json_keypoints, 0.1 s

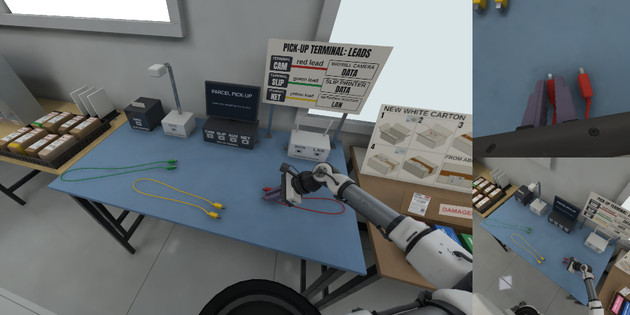R 680 27 28, -3 68 -73, 99 13 8, 11. Base. Camera 249 24 626, 69 21 -69, 29 -96 0
{"arm": {"points": [684.3, -54.7, 115.5, 664.9, 25.4, 26.9, 695.6, 29.5, 29.3]}, "base": [0.0, 0.0, 0.000]}

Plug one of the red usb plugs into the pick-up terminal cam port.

{"arm": {"points": [665.4, -57.3, 113.5, 661.5, 24.9, 25.0, 688.8, 28.6, 31.7]}}
